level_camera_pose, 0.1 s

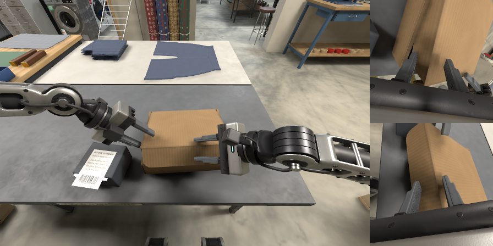R 40 344 213, -73 59 34, -3 -52 85, 40. L -123 355 259, 61 79 10, 75 -61 26, 50. Base. Head 0 48. Camera 482, 0 74 67, 100 0 0
R510586303427559534497448585040 L469589315561579510575439526050 B500500500 E500500

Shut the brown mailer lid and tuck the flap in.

R510586303427558536497445583040
